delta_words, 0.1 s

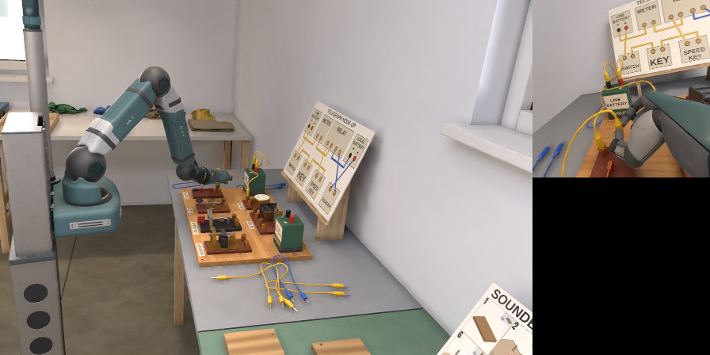R -140 669 1825, 0 57 82, 100 -6 4, 1, tips 18 35 107, 18 58 108, 7 45 63. Base. Camera 755, 2 33 94, 100 -7 0

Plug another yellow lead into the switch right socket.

R down 5 tipaway 0 close 1t502520486i504483489m500500500 B500500500
